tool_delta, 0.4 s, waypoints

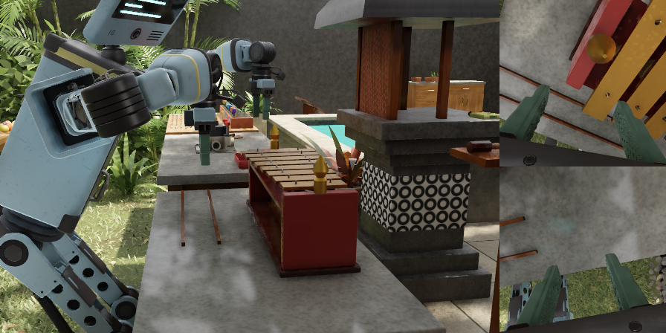R -108 225 1124, 0 100 0, 14 1 -99, 48. L 36 185 1658, -3 100 -2, 39 0 -92, 70. Base. Camera 506, 0 22 98, 100 1 0

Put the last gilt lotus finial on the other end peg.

R500500500 L479494487500504500500 B500500500
